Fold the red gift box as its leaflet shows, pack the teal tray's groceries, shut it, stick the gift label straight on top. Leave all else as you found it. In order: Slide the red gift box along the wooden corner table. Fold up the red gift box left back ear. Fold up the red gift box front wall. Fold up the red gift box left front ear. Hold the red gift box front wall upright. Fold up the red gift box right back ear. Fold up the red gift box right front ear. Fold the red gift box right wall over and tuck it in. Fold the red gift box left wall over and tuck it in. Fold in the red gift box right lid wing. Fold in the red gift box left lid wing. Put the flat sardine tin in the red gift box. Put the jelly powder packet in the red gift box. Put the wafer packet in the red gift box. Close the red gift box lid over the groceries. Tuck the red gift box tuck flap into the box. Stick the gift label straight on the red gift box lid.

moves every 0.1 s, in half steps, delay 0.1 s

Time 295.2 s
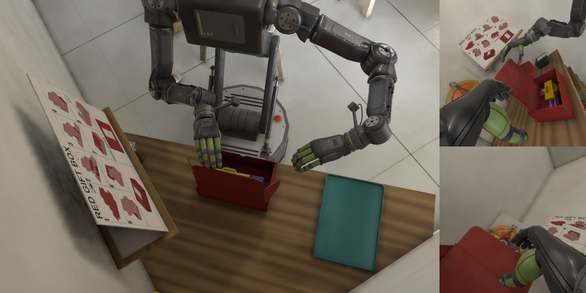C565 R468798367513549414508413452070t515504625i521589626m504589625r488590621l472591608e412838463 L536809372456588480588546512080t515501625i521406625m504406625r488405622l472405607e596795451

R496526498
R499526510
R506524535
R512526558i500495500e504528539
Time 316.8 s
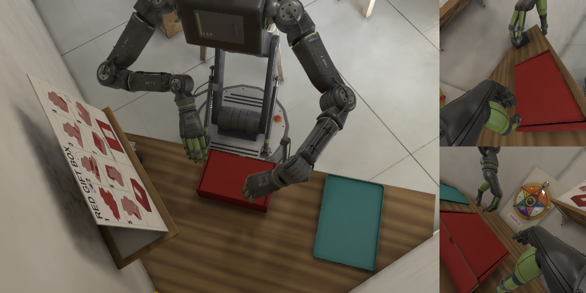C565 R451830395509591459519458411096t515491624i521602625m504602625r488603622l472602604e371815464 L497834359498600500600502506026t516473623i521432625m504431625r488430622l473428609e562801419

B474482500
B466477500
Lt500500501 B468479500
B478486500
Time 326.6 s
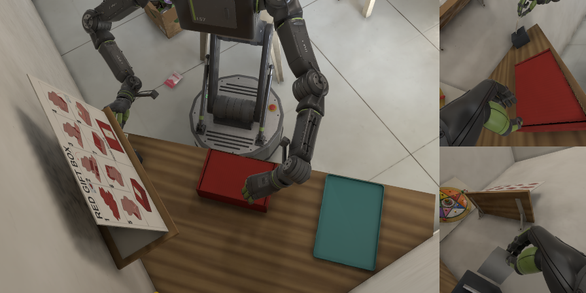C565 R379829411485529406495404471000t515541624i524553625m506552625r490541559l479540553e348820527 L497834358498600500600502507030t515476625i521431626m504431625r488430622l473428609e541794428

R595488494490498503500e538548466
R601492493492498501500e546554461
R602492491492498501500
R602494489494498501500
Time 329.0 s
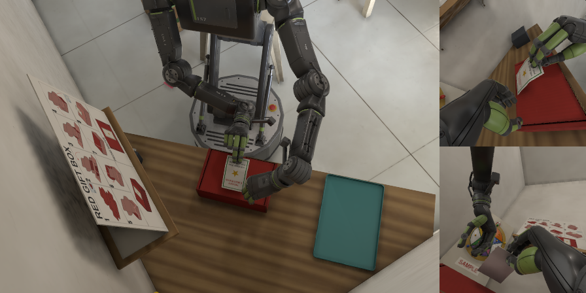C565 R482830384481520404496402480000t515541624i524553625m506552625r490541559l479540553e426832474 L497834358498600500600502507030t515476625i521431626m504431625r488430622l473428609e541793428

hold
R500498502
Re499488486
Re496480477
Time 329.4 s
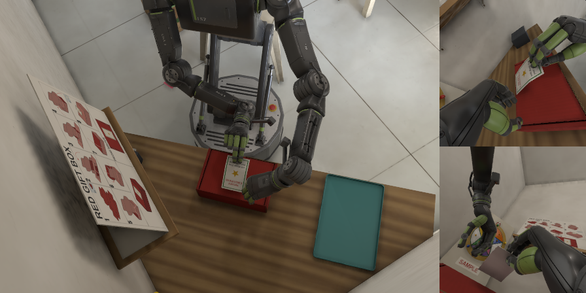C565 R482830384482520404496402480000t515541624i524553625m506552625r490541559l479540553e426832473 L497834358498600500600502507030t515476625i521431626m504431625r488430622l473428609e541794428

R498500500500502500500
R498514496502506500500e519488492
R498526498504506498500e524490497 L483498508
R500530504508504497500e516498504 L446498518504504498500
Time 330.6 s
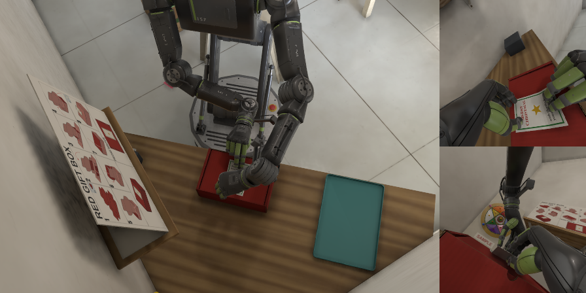C565 R482845385480545413490411456000t515541624i524553625m506552625r490541559l479540553e427831473 L476842365500600506600500499030t515476625i521431626m504431625r488430622l473428609e530799427

L501530510
L499516508
hold
R498498502 Lm501498501
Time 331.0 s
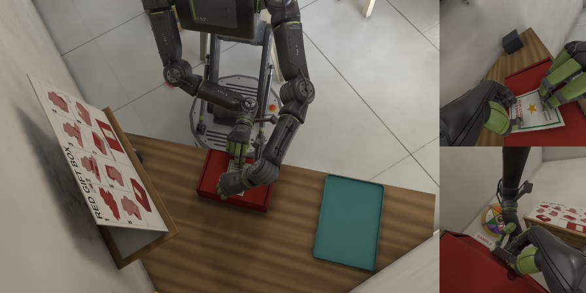C565 R483845385480545413490411456000t515541624i524553625m506552625r490541559l479540553e427831473 L476845366500600505600501500029t515476625i521431626m504432624r488430622l473428609e531801427

hold
hold
hold
R496498502 Lm500497502
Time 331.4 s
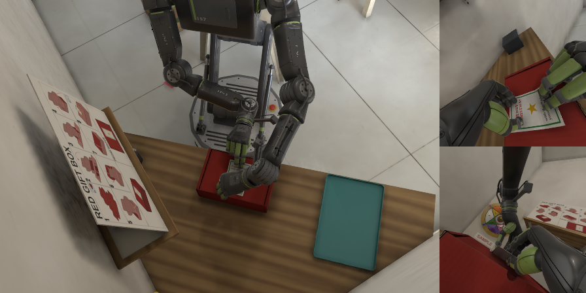C565 R483845385480545413490411456000t515541624i524553625m506552625r490541559l479540553e427831473 L476845365500600505600500500029t515476625i521431626m504432624r488430622l473428609e531801427

Lt500500499
hold
hold
Lm500496502
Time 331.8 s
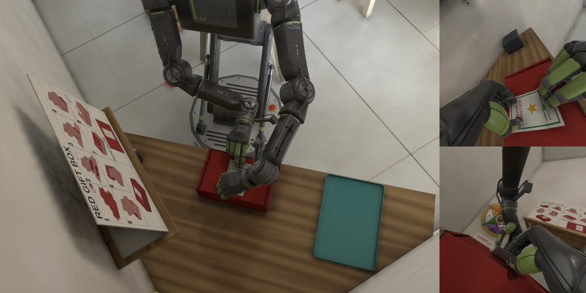C565 R483845385480545413490411456000t515541624i524553625m506552625r490541559l479540553e427831473 L476845365499600505600501500029t515475624i521431626m504432624r488430622l473428609e531801427

Lt500500501
L502512504m500495503
L501514506
L501516506i500500499
hold
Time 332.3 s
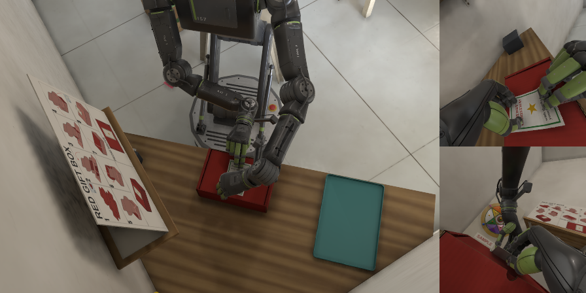C565 R482845385480545413490411456000t515541624i524553625m506552625r490541559l479540553e427831473 L476845366499600504600501500029t515475625i521431626m504432625r488430622l473428609e531801427

Lt500501500i500499500m500494503
Li500500501
hold
hold
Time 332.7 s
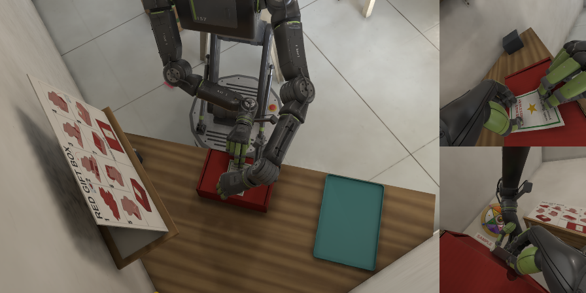C565 R482845385480545413490411456000t515541624i524553625m506552625r490541559l479540553e427831473 L476845366499600504600501500029t515475624i521430626m504432625r488430622l473428609e531801427

R497492494516500498500i499497499m500498499r500501499
R495486487531498493500t500502500i499499500m500499500r500501500e486484482 L502518504m499493504
R495486487535498492500t500499500i500501500m500501500r500499500e481468470
R497488490537498492500r500499500e486460464 Lm499492504
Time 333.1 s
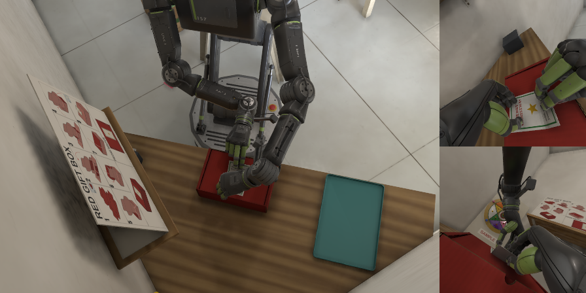C565 R482844384482558421487419443000t515540624i524553626m506552626r490542558l479540553e424828470 L476845366499600504600501499029t515476624i521431626m504432625r488430622l473428609e531801427

R497492490537500492500t500497500i500503500m500503500e488456465
R497494490537500492500t500495500i500505500m500505500e492452463 Lm500491504
R499496490537500492500t500488500i500510500m500511500r500500502l500499502e494448465 Lm500490504
R499498492537500492500t500486500l501498503e495448469 Lt499500500
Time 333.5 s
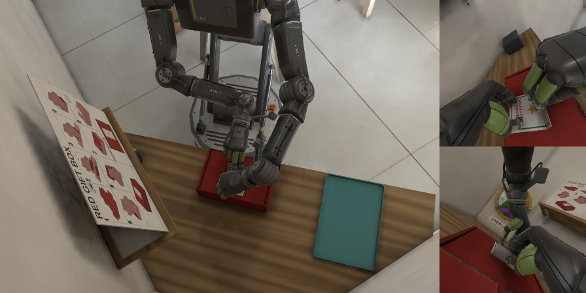C565 R481843382486578440483438423004t515538624i524557625m506556625r490541558l479540553e422818462 L476845366499600504600501499029t515476624i521431626m504433625r488430622l473428609e531801427

R498500498535500492500t501486500r499501504l500499505e497454476 Lm499489504
R500500504531500493500t501490500r499500504e498460482
R505496515521500494500e497468486 Lm499489504
R509492529510500497500t499494500i499502500m500502500r500500502l501500502e495476489 Lm499488504
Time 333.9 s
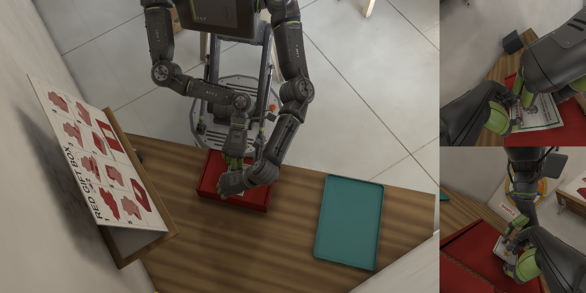C565 R481844382490591460480459411023t516526624i524564625m506564625r490541563l478539558e421809458 L476845365499600505600501499029t515476624i521431626m504433625r488430622l473428609e531801427

R513486546500498500500r500500502e497490494
R513478552492498501500t499495501i500506500m500506500 Lm499488504
R494476540486496501500t500501501 L501518506m500488504
R474470535484490498500t500499501i500508500m500508500r500499501
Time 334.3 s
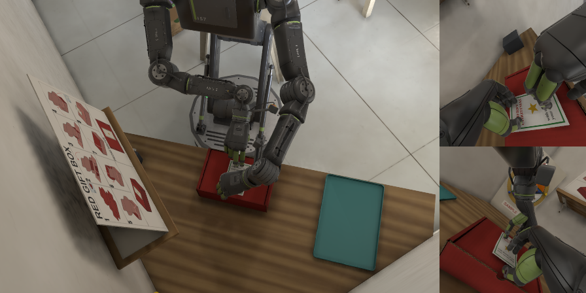C565 R484841391491590458481457412033t515520624i524568625m506568625r490541565l479539559e418808457 L476845366499600504600501500030t514476624i521431626m503431625r488430622l473428609e531801428

R444472538486482499500t500499500i500505500
R421476544490478499500e380496512
R409484545494476501500e369488522
R405490546498476502500e370486535 Lm500488504
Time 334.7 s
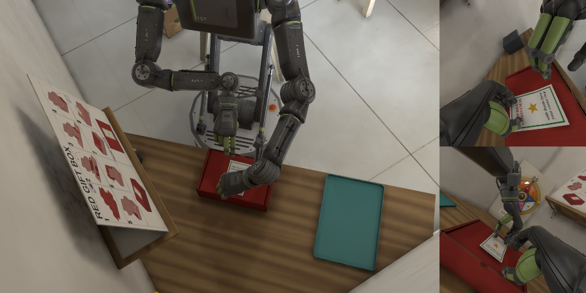C565 R471836399498586449492449414040t515519624i524574625m506575625r490540566l479539559e394808460 L476845365499600504600501500030t515476624i521431626m504431625r488430622l473428609e531801428

R403496544500476504500e370482547
R409498541500478504500e384478554
R445498524500486502500
R481500508 Lt500500499
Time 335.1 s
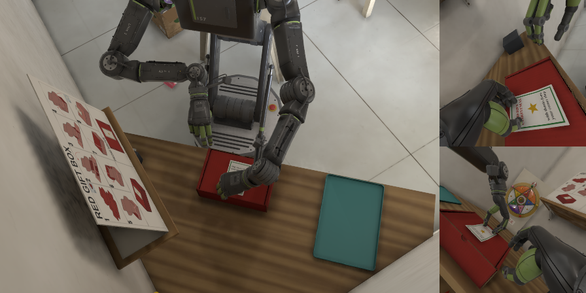C565 R452835408505585448508448415040t515519624i524574625m506575625r490540566l479539559e371804470 L476845365499600504600501500030t515476624i521431626m504431625r488430622l473428609e531801428

Lm500487504
hold
Lt500500501
hold
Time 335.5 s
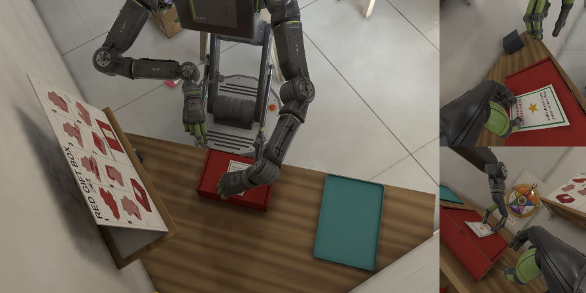C565 R451835408505586449509448415040t515519624i524574625m506575625r490540566l479539559e371804470 L476845365498600504600502500030t515476624i521431626m504431625r488430622l473428609e531801428

hold
R498500500
hold
Lm500487505
Lt501500500
hold
L499512506
L499498506
L499492510
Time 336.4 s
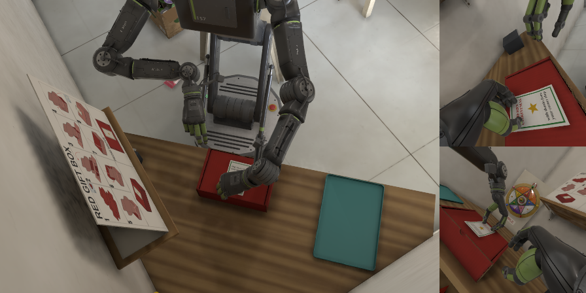C565 R451835408505586449509448415040t515519624i524574625m506575625r490540566l479539559e371804470 L476845365499600504600501500030t515475625i521431626m504430626r488430622l473428609e531800427

L500492518
L507496531m500495501
L511496545m500499500
L511498545m500502499
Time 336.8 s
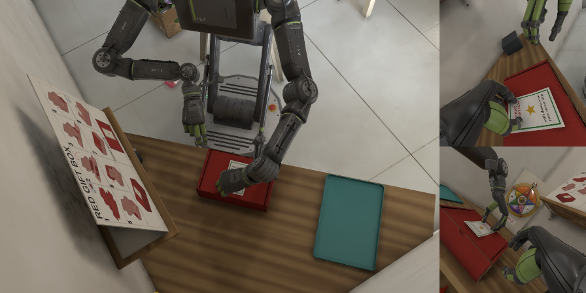C565 R451835408505586449509448415040t515519624i524574625m506575625r490540566l479539559e371804470 L477844370500600505600500499035t515475625i521431626m504419630r488430622l473428609e538803430

L507502531m500507498
L502512516500500500500m500510497
L499526508m500509497
L502528504m500507498
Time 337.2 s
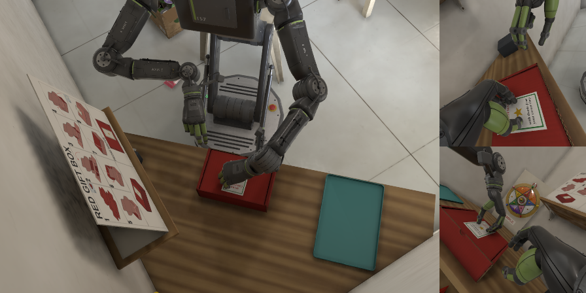C565 R451835408505586449509448415040t515519624i524574625m506575625r490540566l479539559e371804470 L478845375499600505600501499032t515475625i521431626m504425627r488430622l473428609e542806432

L506526505m500506499
L508516503t499500500
L508502503m501506500
L507494507t500501500
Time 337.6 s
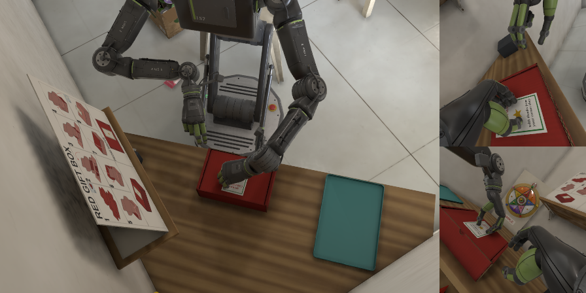C565 R451835408505586449509448415040t515519624i524574625m506575625r490540566l479539559e371804470 L477845375499600504600501499029t515475624i521430626m504431625r488430622l473428609e542806432

L508492515
L507492529m500500501
R500496504 L509494545m500498500
L509496547m499497500
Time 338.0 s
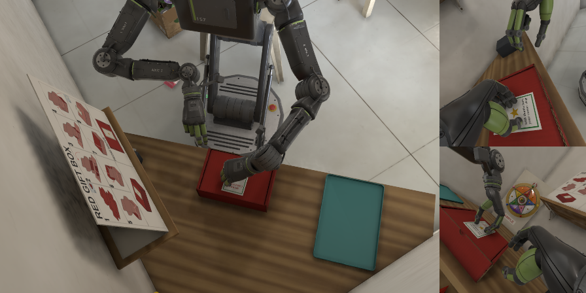C565 R451835408505586449509448415040t515519624i524574625m506575625r490540566l479539559e371804470 L479845379500600505600500499028t515476624i521431626m504433625r488430622l473428609e548808435

L508500535e529502513
L504510521
L501524508
L498524504
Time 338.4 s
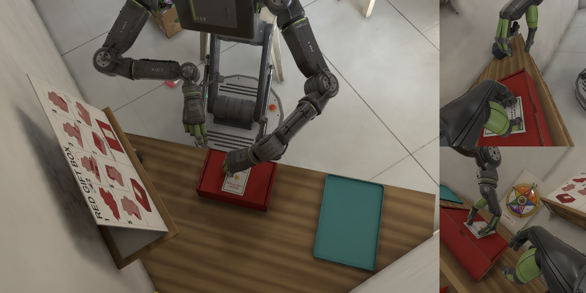C565 R451835408505586449509448415040t515519624i524574625m506575625r490540566l479539559e371804470 L481846385500600505600500500029t515476624i521431626m504432624r488430622l473428609e552809437

Li500499500
L502522502m501498501
Li500498500m501497502
Lt500499500
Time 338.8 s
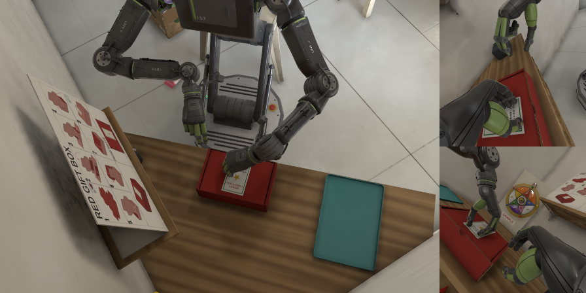C565 R451835408505586449509448415040t515519624i524574625m506575625r490540566l479539559e371804470 L481846385499600504600501500029t515476624i521432625m504432624r488430622l473428609e552809437

Li500498500m500496502
L502522504
L502508504t500508500i500488500m500486502r500492500l500492500
L502484504t500510500i500487500m500484502
L508458503502498500500t500514500i500483500m500479502r500489500l500492500
L520436500500494500500t500507500i500494500m500489500l500494500
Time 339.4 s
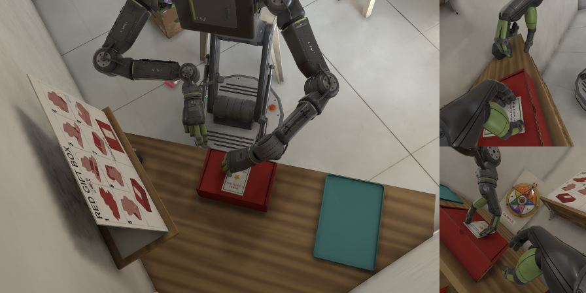C565 R451835407505586449509449415040t515519624i524574625m506575625r490540566l479539559e371804470 L482842385500600505600500500053t515485624i521418625m504417626r488422622l473420609e553808436

L542434498498490502500t500507500i500495500r500492500l500493500
L567442493496486504500i500499500m500501499
L586456489496482504500t500507500i500496500m500498499r500493500l500492499
L592466490498480504500t500505500m500498500
